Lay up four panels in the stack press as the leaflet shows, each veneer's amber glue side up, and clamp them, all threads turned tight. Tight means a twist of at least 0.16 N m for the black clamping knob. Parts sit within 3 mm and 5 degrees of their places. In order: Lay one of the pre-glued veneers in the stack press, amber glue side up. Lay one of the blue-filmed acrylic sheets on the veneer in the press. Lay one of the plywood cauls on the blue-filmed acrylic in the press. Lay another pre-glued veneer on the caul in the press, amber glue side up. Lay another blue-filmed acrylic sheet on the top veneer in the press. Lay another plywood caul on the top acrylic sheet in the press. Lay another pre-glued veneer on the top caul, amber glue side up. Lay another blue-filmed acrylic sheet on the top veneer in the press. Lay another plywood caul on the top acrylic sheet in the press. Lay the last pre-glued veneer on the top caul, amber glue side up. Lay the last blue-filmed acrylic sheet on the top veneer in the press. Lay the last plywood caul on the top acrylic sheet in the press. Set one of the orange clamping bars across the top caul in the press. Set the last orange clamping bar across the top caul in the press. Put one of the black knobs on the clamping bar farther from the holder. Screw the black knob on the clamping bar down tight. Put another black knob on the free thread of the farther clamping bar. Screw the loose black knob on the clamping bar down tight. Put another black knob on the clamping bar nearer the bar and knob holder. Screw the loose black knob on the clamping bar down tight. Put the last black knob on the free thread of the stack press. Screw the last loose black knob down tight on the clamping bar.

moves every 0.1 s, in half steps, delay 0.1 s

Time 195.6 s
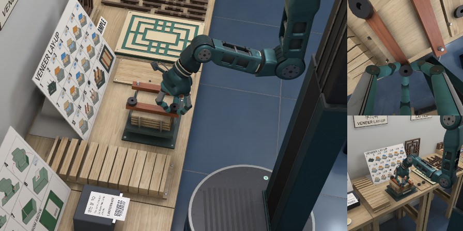C548 R526835561500600500595500532027t500479652i520511652m481511652e608788570

Rt500498500i502501500m498501500
Rt500494500i505503500m494503500
Rt500493500i506503500m494504500
Ri504502500
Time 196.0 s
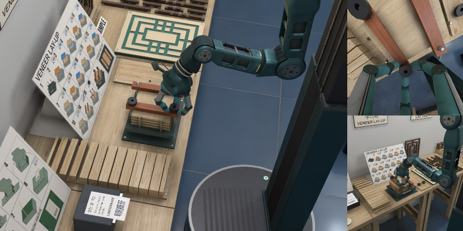C548 R526836561500600500595500532036t500474652i523513652m478513652e608788570

hold
hold
R510498508500472500500
R516496516500444500500
